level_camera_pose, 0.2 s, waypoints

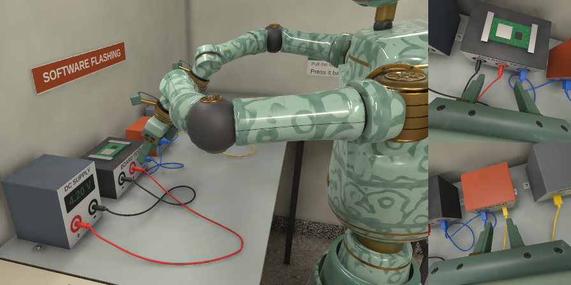R -113 386 1064, -46 88 11, 26 1 96, 28. L -180 409 830, -46 88 12, 26 0 97, 60. Base. Camera 511, 0 42 91, 100 0 0
R472596516454588511526501596028 L455602458454588512526500597060 B500500500

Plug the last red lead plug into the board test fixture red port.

R472596516454588512526501596028 L465595455454588512526501597060
